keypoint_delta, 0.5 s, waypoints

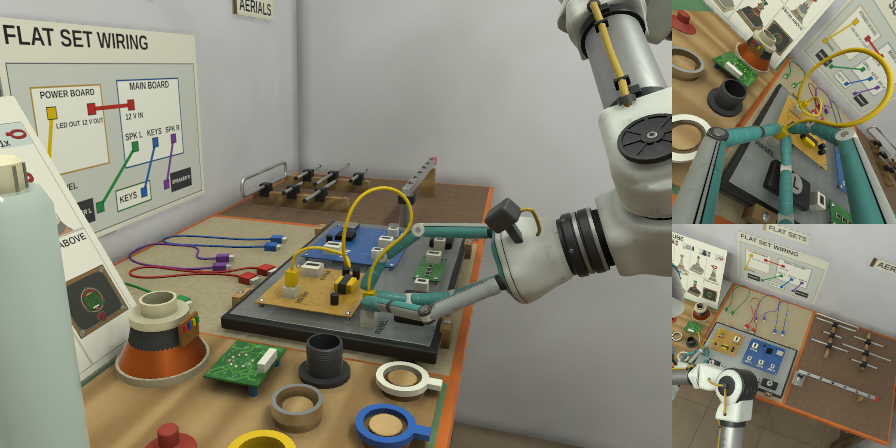R 44 244 538, -84 41 36, 29 -24 93, 8, tips 0 -11 200, 10 6 200, -6 7 199. Base. Camera 1042, 0 29 96, 100 -1 0

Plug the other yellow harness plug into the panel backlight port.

R499493501502502503500504495t500519493i484490495m503481495 B500500500
